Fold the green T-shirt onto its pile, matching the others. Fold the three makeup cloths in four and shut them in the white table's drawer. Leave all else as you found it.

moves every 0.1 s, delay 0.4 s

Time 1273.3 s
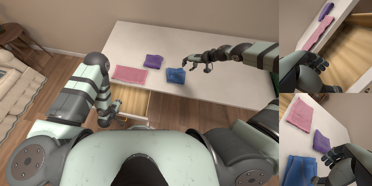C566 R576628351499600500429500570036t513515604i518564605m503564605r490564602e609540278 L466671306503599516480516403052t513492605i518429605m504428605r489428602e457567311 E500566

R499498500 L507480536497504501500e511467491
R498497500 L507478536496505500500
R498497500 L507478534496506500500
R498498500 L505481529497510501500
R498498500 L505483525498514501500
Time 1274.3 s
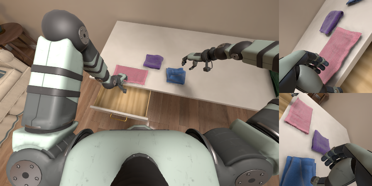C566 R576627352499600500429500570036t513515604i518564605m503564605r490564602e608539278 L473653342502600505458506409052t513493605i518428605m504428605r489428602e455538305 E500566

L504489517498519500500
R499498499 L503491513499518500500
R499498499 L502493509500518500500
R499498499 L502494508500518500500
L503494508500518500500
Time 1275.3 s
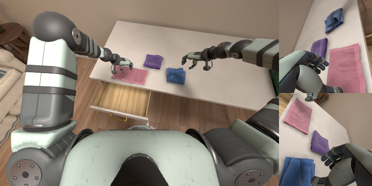C566 R575626353499600500429500570036t513515604i518564605m503564605r490564602e608539279 L479641358500600500409500459052t513493605i518428605m504428605r489428602e448543307 E500566

R499498499 L503494507500519499500
L503495506500518500500
L503496505500517500500
R499498499 L502496504500514499500
L501497502501511499500
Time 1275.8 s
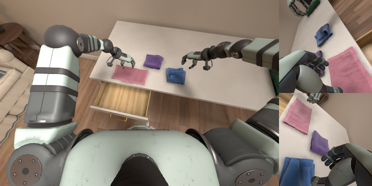C566 R575626353499600500429500570036t513515604i518564605m503564605r490564602e608539279 L481639363500600500400500494052t513493605i518428605m504428605r489428602e445554310 E500566

R499499499 L499498500
L499498498500501500500
hold
hold
hold
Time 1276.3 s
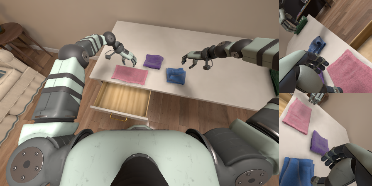C566 R575626353499600500429500570036t513515604i518564605m503564605r490564602e608539279 L482637366501600501402500520052t513493605i518428605m504428605r489428602e443568311 E500566

hold
L500499497
L500499496
hold
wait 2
R499500499 L499501498
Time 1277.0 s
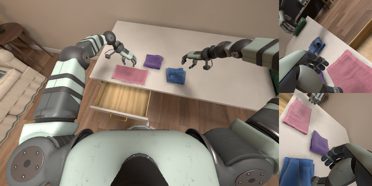C566 R575626353499600500429500570036t513515604i518564605m503564605r490564602e608539279 L482637366500600500402500520052t513493605i518428605m504428605r489428602e443568311 E500566

R499506499e499509502 L499507498e500511500
R499514499e499517502 L499514497e500518500
R499520499e499522503 L499520497e500525500
R499523499e498522504 L500523498e501527500
R499523499e498523504 L499523498e500527500
R499521498e499523503 L499521498e500526500
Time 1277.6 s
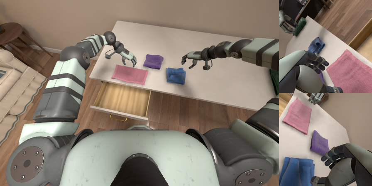C566 R575626354499600500429500570036t513515604i518564605m503564605r490564602e608541279 L482637366500600500402500520052t513493605i518428605m504428605r489428602e443569311 E500566

R499517498e499520502 L499518497e500523500
R499517498e498520502 L499517497e500522500
R499519499e498522503 L499519498e500524500
R499520499e498522503 L499520498e500525500
R499520499e499522503 L499521497e501525500
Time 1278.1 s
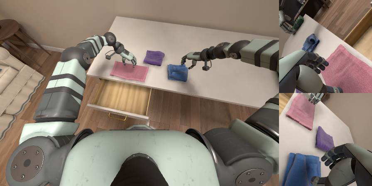C566 R575628353499600500429500570036t513515604i518564605m503564605r490564602e608541279 L482639366500600500402500520052t513493605i518428605m504428605r489428602e443571311 E500566

R499516499e499519502 L499517498e500521500
R499511499e499516500 L500510498e500516500
L500503497
hold
hold
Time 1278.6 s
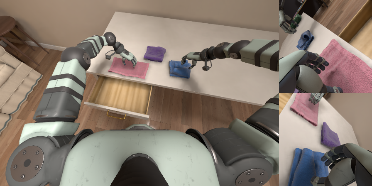C566 R575628353499600500429500570036t513515604i518564605m503564605r490564602e608541279 L482639366500600500402500520052t513493605i518428605m504428605r489428602e443571311 E500566

hold
L499500498
L499500498
L499501499
L499503500
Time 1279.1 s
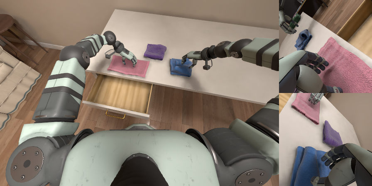C566 R575626354499600500429500570036t513515604i518564605m503564605r490564602e608539279 L483637366500600500402500520052t513493605i518428605m504428605r489428602e443568311 E500566

L499506500
L499508501500500501500
L499508501
L500508499
L500508498
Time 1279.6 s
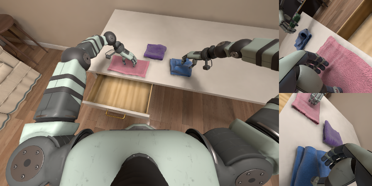C566 R575626354499600500429500570036t513515604i518564605m503564605r490564602e608539279 L483639367500600500402500520052t513493605i518428605m504428605r489428602e443571311 E500566

L499507498
L499506498
L499506498
hold
Lt499500499i499500500m499500500
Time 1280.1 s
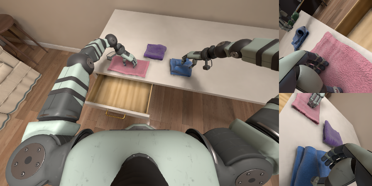C566 R575626354499600500429500570036t513515604i518564605m503564605r490564602e608539279 L483643368500600500402500520052t513493605i518428605m504428605r489428602e443577311 E500566

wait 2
Lt499497500i500503500m500502500r500502500
Lt499493500i500505500m500505500r500505500
hold
Li500506500r500505500
R499499499 Lt500495500m500504500r500505500
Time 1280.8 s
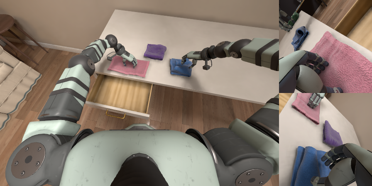C566 R575626354499600500429500570036t513515604i518564605m503564605r490564602e607540280 L483643368500600500402500520052t513493604i518429605m503429605r489428602e444578311 E500566

Lt500495500i500505500m500504500r500505500
Li500505500r500506500
Lt500495500i500505500m500504500r500506500
Li500505500m500504501r500506500
Lt500495500i500505500m500504501r500506500
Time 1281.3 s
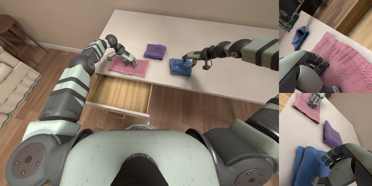C566 R575626354499600500429500570036t513515604i518564605m503564605r490564602e607539280 L483643368500600500402500520043t512489604i518433605m504433604r489435603e443578311 E500566

Li500505500m500504500r500506499
Lt500495500i500505500m500505500r500506499
Li500505500r500506500
Lt500495500i500505500m500504500r500505500
Li500505500m500504500r500505500
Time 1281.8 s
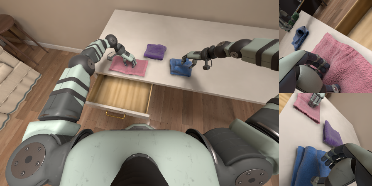C566 R575626354499600500429500570036t513515604i518564605m503564605r490564602e607539280 L483643368500600501402500520036t512486604i518437605m504438605r489443603e443578311 E500566

Lt500495500i500505500m500504500r500506500
Lt500495500i500505500m500504501r500505500
Lt501494500i500505500m500504501r500506500
Lt501494500i500506500m500504501r500506500
Lt501494500i500506500m500505500r500506500
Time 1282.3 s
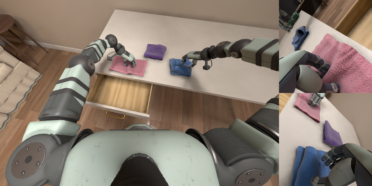C566 R575626354499600500429500570036t513515604i518564605m503564605r490564602e607539280 L483643368500600501402500520028t512483604i518442605m504443605r489451602e443578311 E500566

Lt500493500i500506500m500505500r500507499
Lt500493500i500506500m500505500
Lt500492499i500507499m500505500
Lt500496499i500507499m500505500
Li500507499m500505500r501501500
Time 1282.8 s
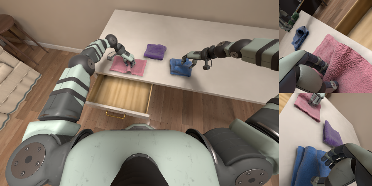C566 R575626354499600500429500570036t513515604i518564605m503564605r490564602e607539280 L483643368500600501402500520017t512479605i518448606m504450605r489459603e443578311 E500566

Lm500505499
Li500501500m500506500
Lt501494499i500502499m500502499
Lt502481495i499509497m500504498
Lt503469488i498516493m500507495
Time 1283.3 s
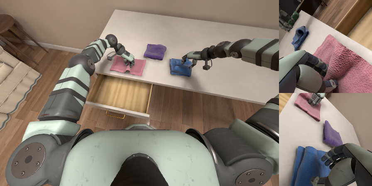C566 R575626354499600500429500570036t513515604i518564605m503564605r490564602e607539280 L483643369500600501402500520011t512478605i518455606m504455605r490462602e443578311 E500566

Lt505463483i498520490m501510495
Lm501510495
Li497519490
Lt505465483i498520490
hold
Lm499510495
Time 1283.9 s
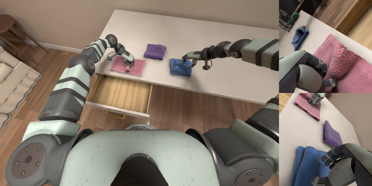C566 R575626354499600500429500570036t513515604i518564605m503564605r490564602e607539280 L483643368500600501402500520006t512475605i518457605m506457605r490462602e444578311 E500566

Lt505464483
Lm498510495
hold
L498503497i498521490
L498497497i498521489m499511494
L499489497
L499478497t505463482i498521489m500512495
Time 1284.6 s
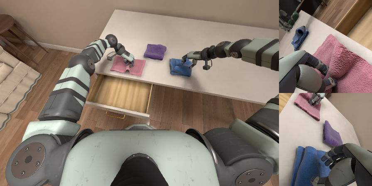C566 R575626354499600500429500570036t513515604i518564605m503564605r490564602e607539280 L483643368500600501402500520005t512475605i517457606m506457605r490462602e444578311 E500566

L499468496
L499465495
L500467495t505463482i497522489m502512494
L500468495
L499468495t505462482i497523488
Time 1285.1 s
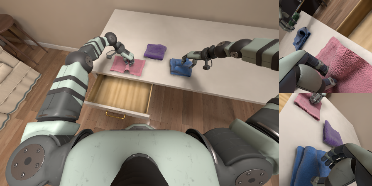C566 R575626353499600500429500570036t513515604i518564605m503564605r490564602e608539279 L483637367499600500402499520005t512475605i518457606m504457606r490461603e443569311 E500566

L499468493
L500469490t505461481m503512493
L500470487
L501473483500501499500
L501478477t505461481
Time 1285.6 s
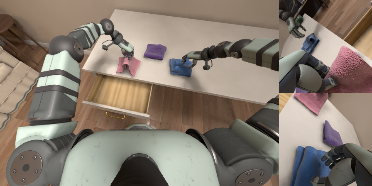C566 R575626353499600500429500570036t513515604i518564605m503564605r490564602e608539279 L483619366499600500402499520005t512475605i518458605m501458606r490461603e442554310 E500566

L501485472
L502492469
L502497467
L502499467
L502500467
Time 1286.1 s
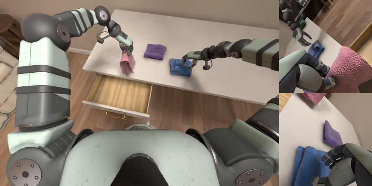C566 R575626353499600500429500570036t513515604i518564605m503564605r490564602e608539279 L483605357500600500402500521005t512475605i518458606m504458606r490461603e444535304 E500566

L502500467e519483484
L503499467
L505500467
L506503469
L506508471e506490488
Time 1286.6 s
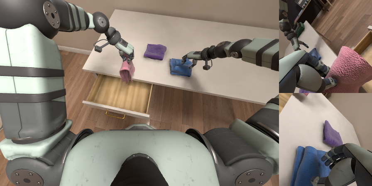C566 R575626354499600500429500570036t513515604i518564605m503564605r490564602e608539279 L485604339500600500402500521005t512475605i518458606m504458606r490461603e454520294 E500566

L506513472e498492491
L506517474e498496496
L506521479e498501502
L505526484e498507509
L503528490e501513514
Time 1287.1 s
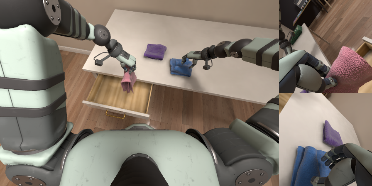C566 R575626354499600500429500570036t513515604i518564605m503564605r490564602e607539279 L488607324500600500402500521005t512475605i518458606m504458606r490461603e459513286 E500566

L502530494e504517516
L501529496e498518517
L500523497e492515515
L499515498e494510510
L499507499e498506505
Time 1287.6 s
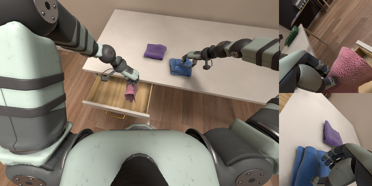C566 R575626354499600500429500570036t513515604i518564605m503564605r490564602e607539279 L491620316500600500402500521005t512475605i518457606m504458606r490461603e460518290 E500566

Le500502502
hold
hold
hold
hold
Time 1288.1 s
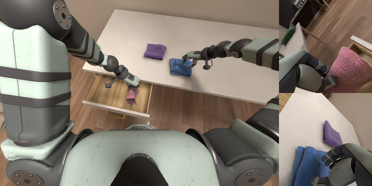C566 R575626354499600500429500570036t513515604i518564605m503564605r490564602e608539279 L492629315500600500402500521005t512475605i518457606m504458606r490461603e458522295 E500566

L498500500
hold
hold
hold
hold
